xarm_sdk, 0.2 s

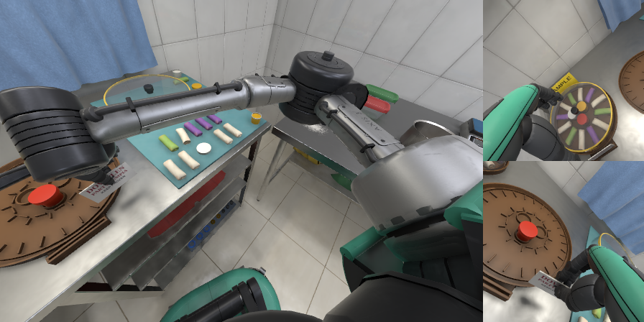R 442 105 85, 9 -4 -100, 89 45 6, 0, tips 15 41 124, 23 51 126, 6 52 124, -10 43 56, -22 42 51. L 337 480 299, 0 1 -100, -94 -33 0, 96, tips 15 12 123, 21 -106 124, 4 -106 125, -13 -107 122, -28 -104 102. Base. Head -26 38. Camera 181 -38 387, 53 -34 -77, -43 -90 11
right.set_servo_cartesian([442.4, 104.5, 85.4, 176.5, 4.2, 116.6])
right.set_gripper_position(0)
right.move_thumb(15.0, 41.2, 123.7)
right.move_index(23.5, 51.5, 125.8)
right.move_middle(5.9, 52.3, 124.4)
right.move_ring(-10.0, 43.1, 55.7)
right.move_little(-21.8, 41.5, 50.9)
left.set_servo_cartesian([337.2, 480.0, 299.1, -179.8, 0.3, -70.5])
left.set_gripper_position(850)
left.move_thumb(15.1, 12.0, 123.1)
left.move_index(21.1, -105.7, 124.2)
left.move_middle(4.0, -106.2, 125.3)
left.move_ring(-12.5, -106.9, 121.5)
left.move_little(-28.1, -104.4, 102.2)
base.move(0.0, 0.0, 0.0)
head.move(-26.0, 38.5)

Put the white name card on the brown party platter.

right.set_servo_cartesian([401.5, 148.4, 81.0, 176.2, 4.8, 116.8])
right.move_thumb(20.6, 77.4, 103.1)
right.move_index(18.1, 31.0, 115.6)
right.move_middle(4.2, 36.4, 114.6)
right.move_ring(-10.1, 43.3, 55.6)
right.move_little(-21.4, 41.5, 50.9)
left.set_servo_cartesian([337.1, 480.0, 298.7, -179.9, 0.3, -70.4])
base.move(-0.1, 0.0, 0.0)
